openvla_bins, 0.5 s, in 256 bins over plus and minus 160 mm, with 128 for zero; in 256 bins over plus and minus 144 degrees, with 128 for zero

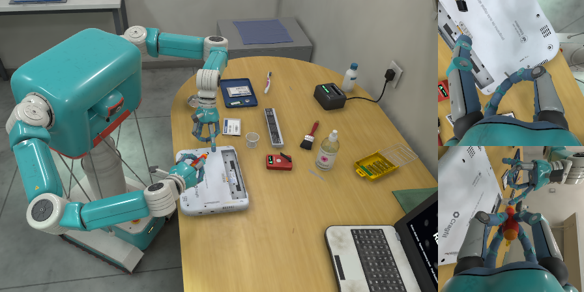R -66 52 1073, 39 -39 84, 75 -40 -53, 17, tips 0 -16 122, 14 0 122, 0 14 122, -16 0 122. L -45 -17 1231, -5 93 37, -94 9 -34, 0, tips 0 7 111, 79 0 120, 0 -6 111, -79 0 120. Base. Camera 1674, 3 -72 -69

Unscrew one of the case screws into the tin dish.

128 128 128 128 128 128 4 128 128 128 128 128 128 128 128 128 128 128 128 146 133 119 118 145 141 0 128 128 128 128 128 128 128 128 128 128 128 128 128 128 128
